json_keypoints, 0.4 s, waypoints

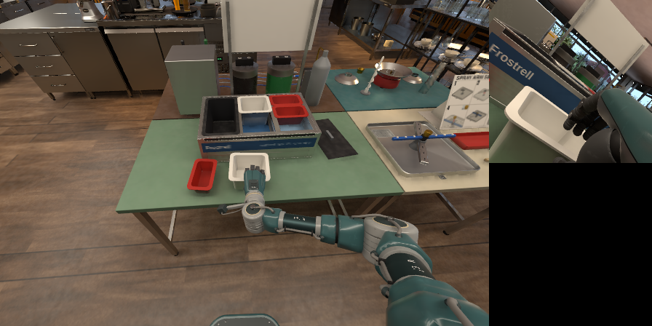R 585 -38 121, 61 -4 -79, 79 -2 61, 36, tips 15 21 124, 21 72 126, 4 73 125, -12 72 121, -27 75 109. Base. Head -2 49. Camera 132 -5 743, 66 -2 -75, -3 -100 0
{"arm": {"points": [512.0, -32.7, 216.1, 563.0, -37.1, 104.0, 607.3, -38.2, 138.2], "thumb": [15.3, 21.5, 124.2], "index": [20.7, 72.1, 125.5], "middle": [3.6, 72.8, 125.1], "ring": [-12.2, 72.5, 121.2], "little": [-27.4, 74.7, 109.2]}, "base": [0.0, 0.0, 0.000], "head": [-0.029, 0.850]}

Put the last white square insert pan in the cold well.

{"arm": {"points": [522.6, -33.4, 202.0, 573.6, -37.8, 89.9, 617.8, -38.9, 124.0], "thumb": [15.5, 21.2, 124.2], "index": [20.7, 71.6, 125.5], "ring": [-12.1, 72.0, 121.2], "little": [-27.4, 74.9, 109.2]}, "base": [0.2, -0.1, 0.000]}
